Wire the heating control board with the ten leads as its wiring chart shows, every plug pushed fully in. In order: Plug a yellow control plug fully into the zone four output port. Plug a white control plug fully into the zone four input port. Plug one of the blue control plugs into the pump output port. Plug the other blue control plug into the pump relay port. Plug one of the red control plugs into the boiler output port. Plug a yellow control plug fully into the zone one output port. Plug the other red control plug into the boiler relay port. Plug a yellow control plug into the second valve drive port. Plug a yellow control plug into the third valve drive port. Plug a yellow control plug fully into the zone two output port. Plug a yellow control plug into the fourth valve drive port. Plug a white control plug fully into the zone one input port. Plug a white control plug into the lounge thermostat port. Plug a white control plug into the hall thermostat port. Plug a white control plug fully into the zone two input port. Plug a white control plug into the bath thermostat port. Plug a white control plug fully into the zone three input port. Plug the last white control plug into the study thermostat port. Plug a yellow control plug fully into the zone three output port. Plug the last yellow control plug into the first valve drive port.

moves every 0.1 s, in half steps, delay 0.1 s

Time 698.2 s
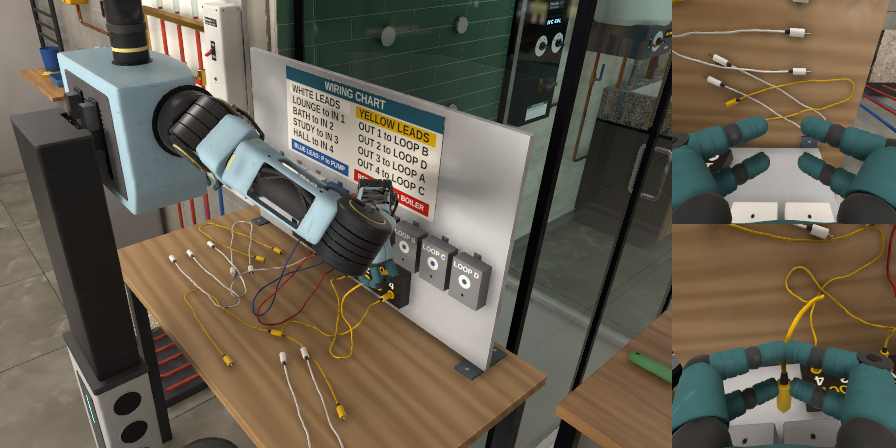C529 R524673497502600501443500582000t519496608i519507608m481511607r481489607e507599420 L418669607503600502437500578024t519520609i519480609m481480609r481520609e346585602

R537512553500486500500
R527510527
R517506511
hold
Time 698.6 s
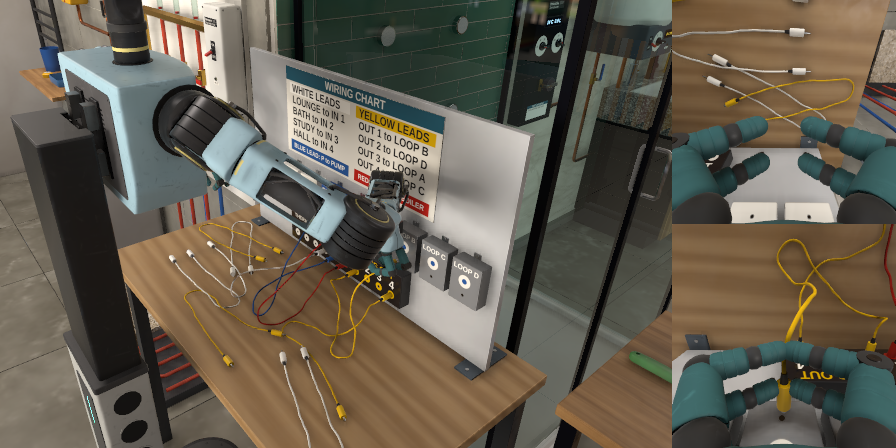C529 R529675507501600501436500576000t519496608i519507608m481511607r481489607e510605433 L418669607503600502437500578024t519520609i519480609m481480609r481520609e345584602

hold
hold
hold
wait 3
R498500496
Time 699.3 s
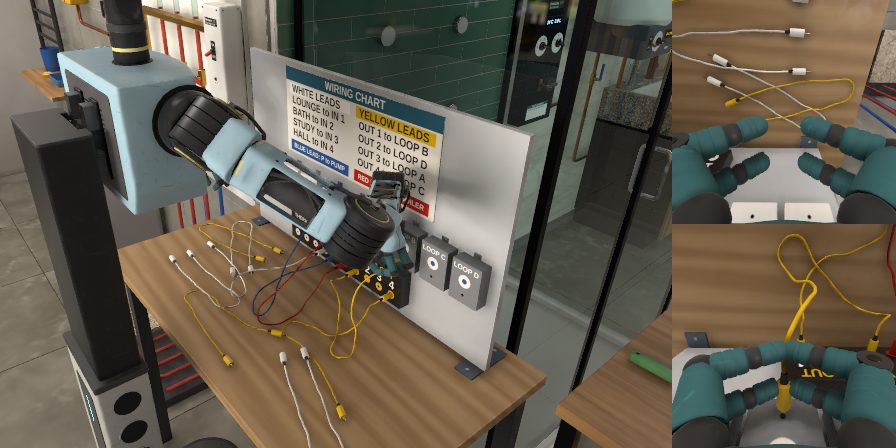C529 R530675507501600501436500577000t519496608i519507608m481511607r481489607e510605434 L418669607503600502437500578024t519520609i519480609m481480609r481520609e346584602

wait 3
R501500498499500502500
R504500501
R506500502
R506500505500502500500
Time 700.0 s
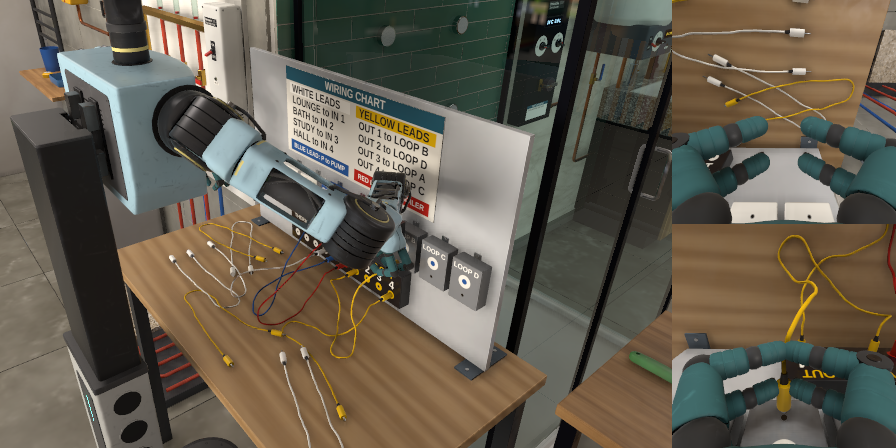C529 R530675507501600501436500577000t519496608i519507608m481511607r481489607e510605434 L418669607503600502437500578024t519520609i519480609m481480609r481520609e346584602

R508500506
R508500506
R508498506
R508498506
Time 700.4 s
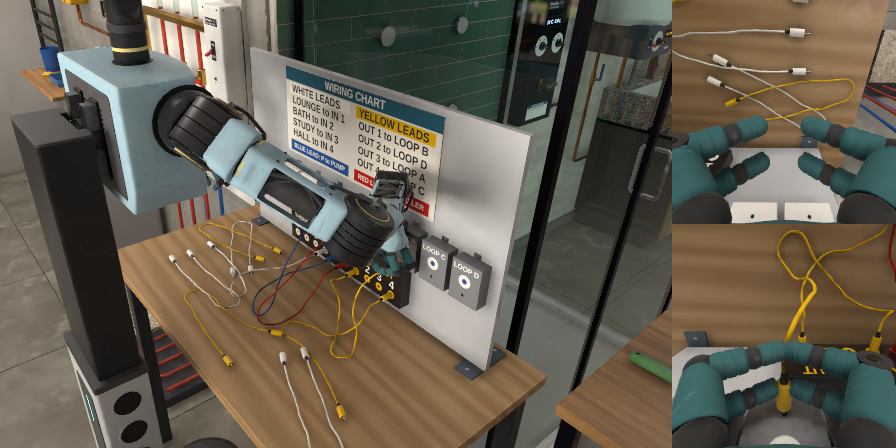C529 R532675508501600501436500577000t519496608i519507608m481511607r481489607e510605435 L418669607503600502437500578024t519520609i519480609m481480609r481520609e346584602

R511498506
R514498508
R517498511
R520498513
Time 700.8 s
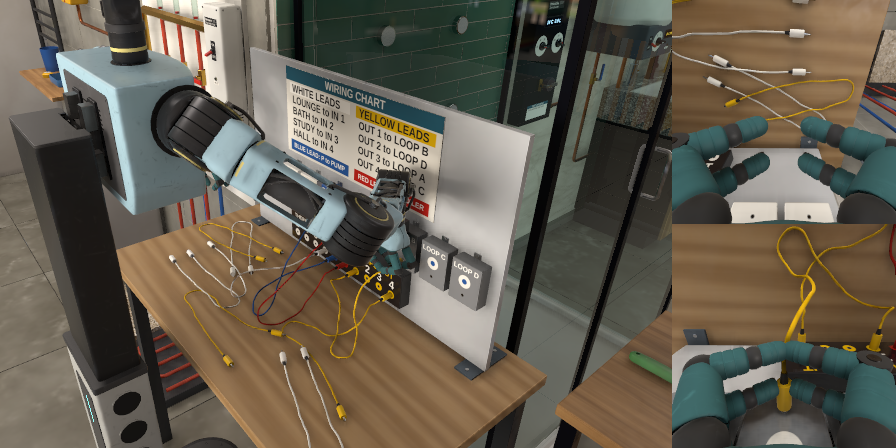C529 R533675509501600501436500577000t519496608i519507608m481511607r481489607e510606437 L417669607503600502437500578024t519520609i519480609m481480609r481520609e346584602

hold
hold
R504498501
R498498496500500500500
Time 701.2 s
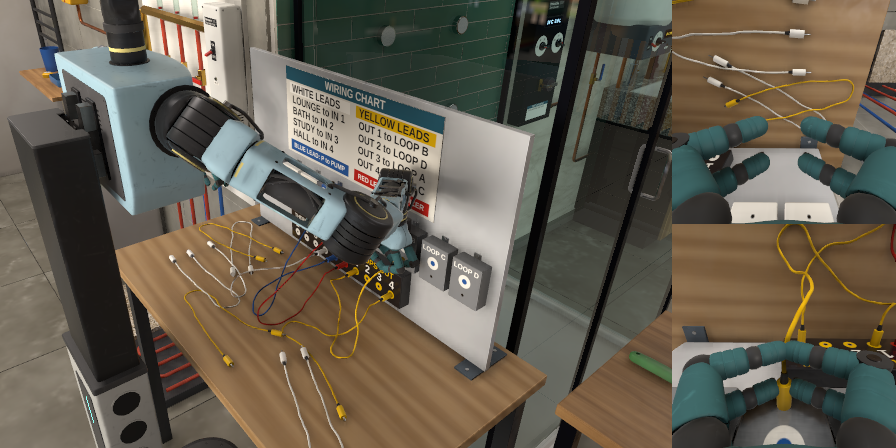C529 R534675510501600501436500577000t519496608i519507608m481511607r481489607e511606439 L417669607503600502437500578024t519520609i519480609m481480609r481520609e346585602

R497500495
hold
hold
hold
